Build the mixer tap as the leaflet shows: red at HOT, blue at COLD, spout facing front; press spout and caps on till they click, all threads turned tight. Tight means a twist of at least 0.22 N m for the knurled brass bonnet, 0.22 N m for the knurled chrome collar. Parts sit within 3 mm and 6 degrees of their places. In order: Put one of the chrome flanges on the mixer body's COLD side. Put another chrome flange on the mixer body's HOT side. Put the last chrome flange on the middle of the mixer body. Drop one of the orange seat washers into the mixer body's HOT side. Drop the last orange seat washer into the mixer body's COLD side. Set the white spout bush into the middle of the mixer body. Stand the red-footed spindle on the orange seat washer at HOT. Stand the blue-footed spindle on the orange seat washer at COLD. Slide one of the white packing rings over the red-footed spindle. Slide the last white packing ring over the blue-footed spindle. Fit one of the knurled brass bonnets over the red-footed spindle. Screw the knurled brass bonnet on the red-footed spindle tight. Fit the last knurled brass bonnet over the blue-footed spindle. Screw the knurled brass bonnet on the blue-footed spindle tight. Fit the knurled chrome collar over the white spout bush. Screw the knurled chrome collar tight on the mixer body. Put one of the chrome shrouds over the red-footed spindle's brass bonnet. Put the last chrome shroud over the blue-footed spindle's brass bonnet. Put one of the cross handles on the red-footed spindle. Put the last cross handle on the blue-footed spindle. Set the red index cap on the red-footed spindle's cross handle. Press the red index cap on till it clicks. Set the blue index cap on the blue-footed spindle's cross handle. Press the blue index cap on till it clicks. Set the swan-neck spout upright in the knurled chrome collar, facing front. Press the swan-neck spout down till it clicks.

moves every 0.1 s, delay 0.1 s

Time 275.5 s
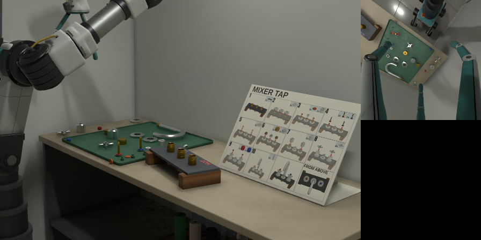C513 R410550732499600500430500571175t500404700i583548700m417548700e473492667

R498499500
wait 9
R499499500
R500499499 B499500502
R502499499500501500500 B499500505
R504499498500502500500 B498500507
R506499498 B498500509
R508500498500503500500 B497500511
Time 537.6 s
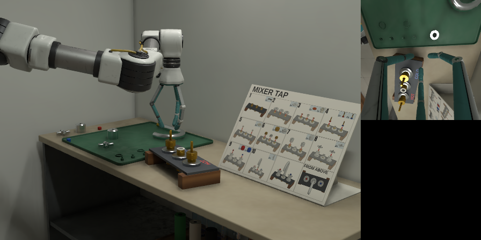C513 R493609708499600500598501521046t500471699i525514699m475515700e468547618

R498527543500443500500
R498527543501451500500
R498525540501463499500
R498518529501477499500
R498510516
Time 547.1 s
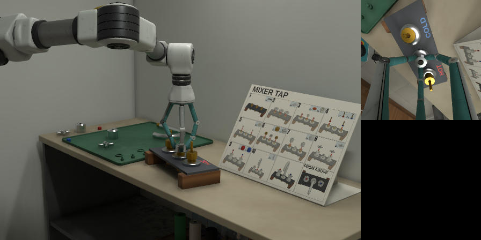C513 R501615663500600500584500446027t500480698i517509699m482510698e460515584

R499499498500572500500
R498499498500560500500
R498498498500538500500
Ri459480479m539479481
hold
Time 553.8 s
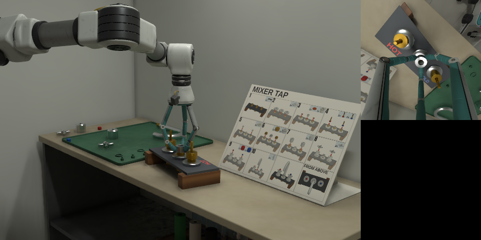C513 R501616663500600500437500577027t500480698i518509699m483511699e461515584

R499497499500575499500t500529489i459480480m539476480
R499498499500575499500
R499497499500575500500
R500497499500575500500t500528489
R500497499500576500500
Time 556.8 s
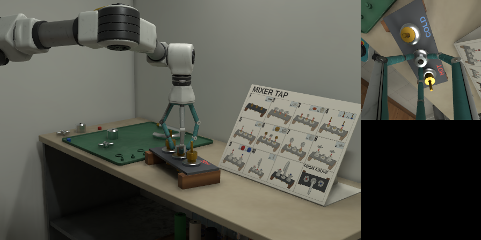C513 R501616663500600500594500465043t500471699i523514699m476514700e461515584

R499498500500425500500t500501500
R499498500500425500500
R498498500500426500500
R498498499500426500500
R498499499500426500500e501504501
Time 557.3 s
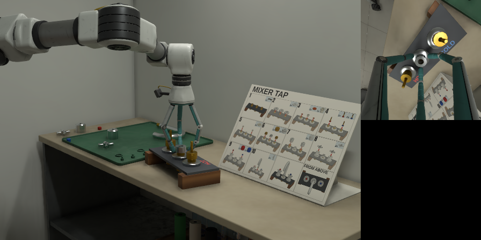C513 R501615663500600500576500565044t500471699i525514699m475514700e461515584

R499499499500425500500
R499499500500425501500
R499498500500425500500
R498498500500425500500
R498498499500426500500
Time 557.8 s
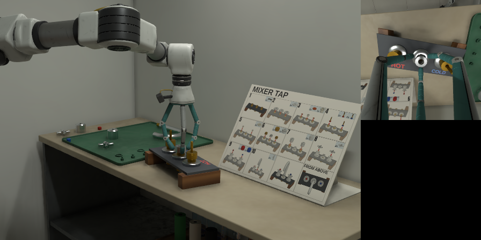C513 R501616663500600500478500598044t500471699i525514699m475514700e461516584

R498499499500426500500
R499499499500426500500
R499499500500425500500e501504501
R499498500500425500500
R498498500500425500500
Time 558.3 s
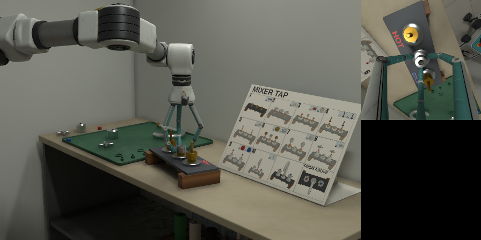C513 R501616663500600500404500528044t500471699i525514699m475514700e461515584

R498498499500426500500
R498498499500426500500
R499498499500425500500
R499499499500438500500
R499499499501461500500
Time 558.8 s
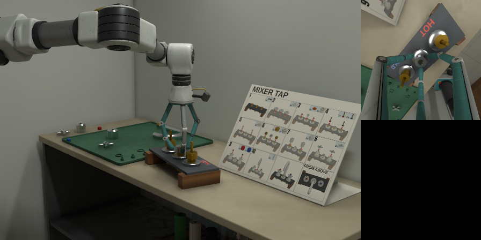C513 R501615663500600500430500429044t500471699i525514699m475514700e461516584

hold
hold
R498498500500499500500
hold
hold
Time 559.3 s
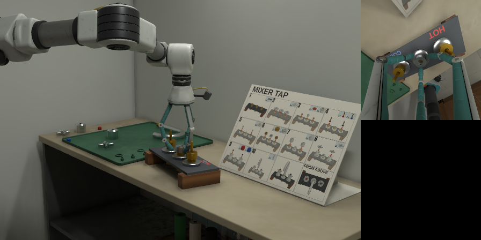C513 R501615663500600500448500414044t500471699i525514699m475514700e460515584

Rt500502500i498499500m503498500
Rt500504500i496498500m505497500
Rt500504500
Rt500504500i496498500m505497500
Rt500504500i496498500
Rt500504500i496498500m501500499
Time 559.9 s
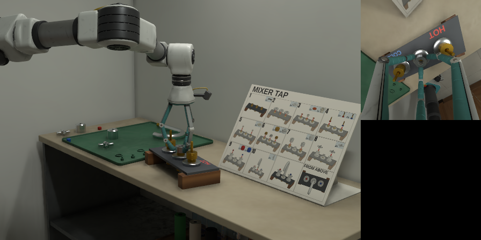C513 R501615663500600500448500414034t500476699i520512699m480511700e460515584

Rt500505499i494496498m508495497
Rt500513496i483490494m520489493
Rt500521492i474485488m530483487
Ri474485489m528483488
Rt500519493i475486489
Rt500519493i475485489m528482488
Rt500520493i474485489
hold
R499498500500504500500
R499498500500524500500e501504501
R499498499500547499500
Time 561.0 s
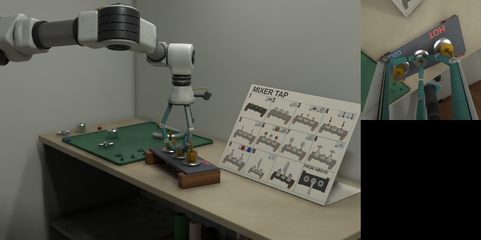C513 R501616663500600500448500415027t500480698i517510698m483511699e461515584

R499498499500565499500
R499498499500572499500i473486489m528481488
R499498500500575500500
R499498500500575500500e501504501
R499498500500575500500m528480488
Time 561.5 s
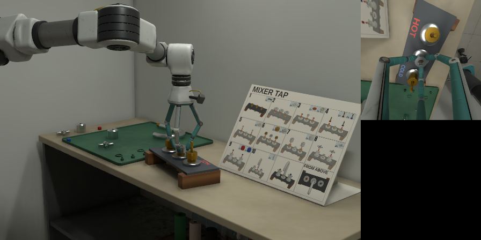C513 R501616663500600500402500481027t500480698i517510698m483511699e461515584

R499498500500575499500t500521493i471485487m529479486
R499498500500575499500t500524492i467483485m533477484
R499498500500575500500t500527490i463481482m537475481
R499498499500575500500t500529489i462480481m539474480
R500498499500576500500
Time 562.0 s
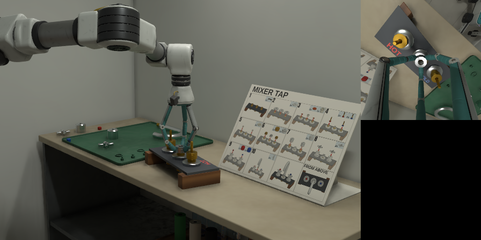C513 R501616663500600500437500578027t500480698i517510698m483511699e461516584

R500498499499576500500m538474480
R499498499499576500500
R499498499500575500500e501504501
R499498499500575500500
R499498499500575500500
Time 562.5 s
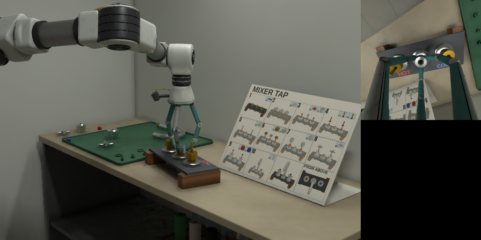C513 R501616663500600500540500592027t500480698i517510698m483511699e461515584

R499498499500575500500
R499498499499575500500
R499498499500575500500t500526491i465483484m534476483
R499498499500575500500t500527489i463482482m536475481
R499498499500576500500t500529489i462480481m538474480
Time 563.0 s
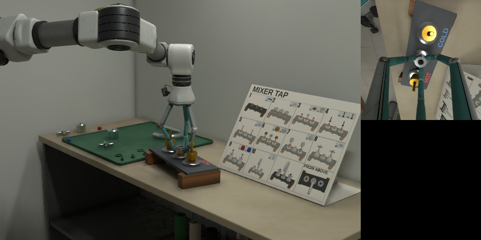C513 R501616663500600500598500520027t500480698i517510698m483510699e461515584

R499498499500576500500e501504501
R499498499500575500500t500526490i466483484m535476482
R498498499500575500500t500520494i474487489m527481488
R498498499500571500500
R498498499500551500500
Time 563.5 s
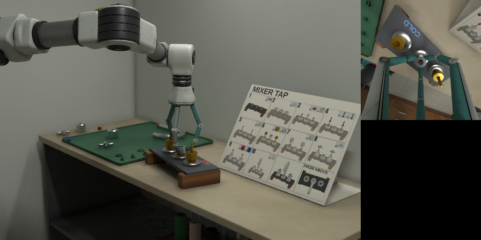C513 R501616663500600500563501423027t500480698i516510698m482510699e461516584

R498498500500528500500t500520493
hold
hold
hold
hold
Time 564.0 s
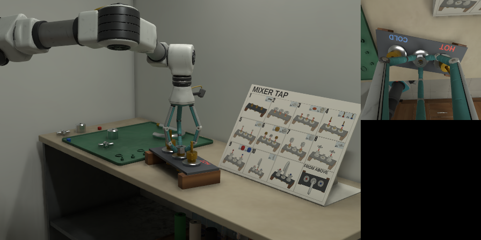C513 R501616663499600500512500401027t500479698i516510698m482510699e461515584

R498498500500499499500t500510497i487493495m514490495
R498498500500494499500t500499500i500500501m500500501
R498498499500474500500i501500500m499500500
R499498499500451500500t500499500i501500500m499501500
R499499499500434500500t500498500i501500499m499501499
R499499500500428500500t500498500i502500500m498502500
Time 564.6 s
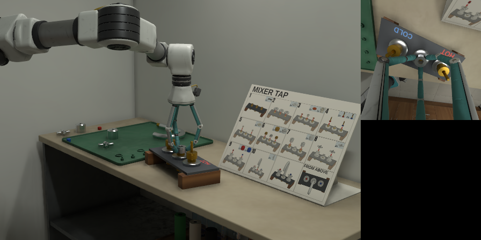C513 R501616663500600500544500410032t500477698i518512699m480511700e461515584

R498499500500426500500t500494500i505502500m495503500
R498498500500426500500t500496501i505502501m496503500
R499499499500425500500i504502501
R499498499500425500500e501504501
R499499499500425500500
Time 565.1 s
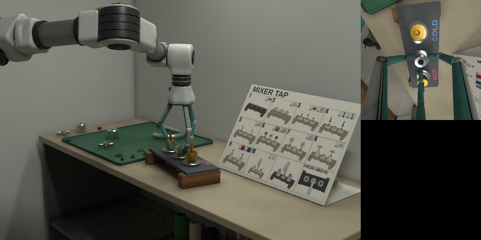C513 R501616663500600500600500495043t500472699i524514700m475514699e461515584

R499498500500425500500i501500500
R499498500500426500500t500499500
R498498500500426500500
R498499499500426500500
R498499499500425500500
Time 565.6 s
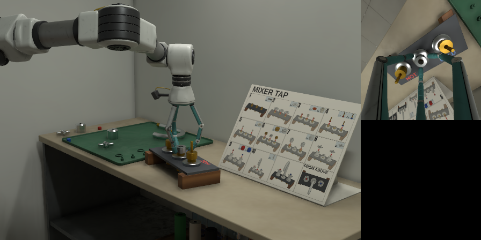C513 R501616663500600500552500585045t500471699i525514700m475514699e461515584

R499498499500425500500e501506500
R499498500500425500500
R499498500500425500500
R499499500500425500500
R498499499500426500500
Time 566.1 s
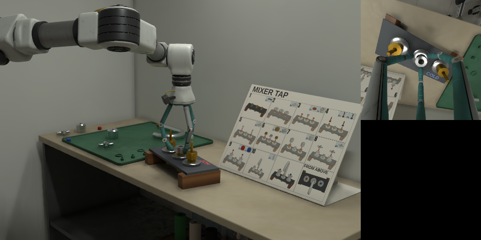C513 R501616663500600500449500586045t500471699i525514700m475514699e461516584

R498499499500426500500
R498498499500426500500
R499498499500425500500
R499498500500425500500
R499498500500425500500
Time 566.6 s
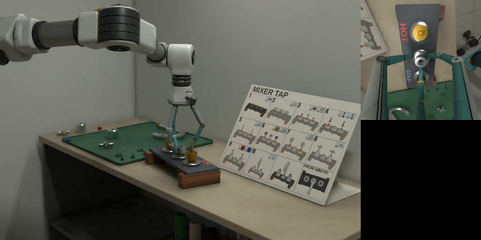C513 R501616663500600500400500497045t500471699i525514700m475514699e461516584

R498498500500425500500
R498498499500429500500
R498499499501449500500
hold
hold
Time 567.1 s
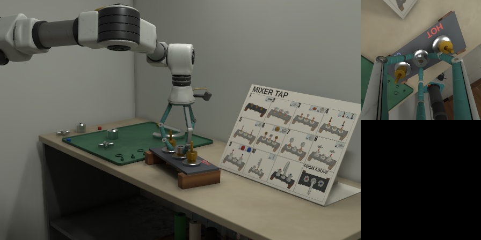C513 R501616663500600500441500419045t500471699i525514700m475514699e461516584

R499499500500498500500
hold
hold
hold
R498498499t500505500i495497500m504498500
Rt500510500
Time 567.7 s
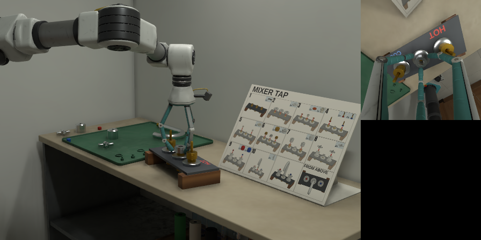C513 R501616663500600500448500415045t500471699i525514700m475514699e461516584

Rt500505500i495497500m504498500
Rt500504500i496498500m504498500
Rt500500499m504498500
Rt500507498i492496497m507496498
Rt500515495i482490493m517490494
Rt500523492i472484487m526485488
Rt500524491i471483487m529483487
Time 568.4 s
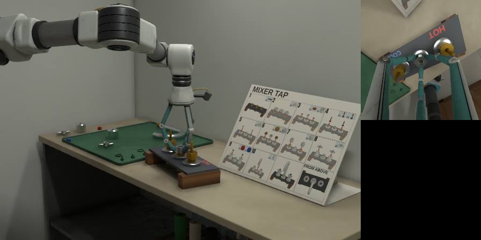C513 R501616663500600500448500415028t500479699i517510699m482511699e461515584

Rt500524492i471482487m529483487
Rt500524492i470481487m530482487
Rt500525491i469481486m530482486
R499498499500513499500t500526491i469481485m531482486
R498498499500536499500i468480485m532481485e501505501
R498498499500557499500t500527490i468480484m533480484
R499498499500569500500i466481484m532478484
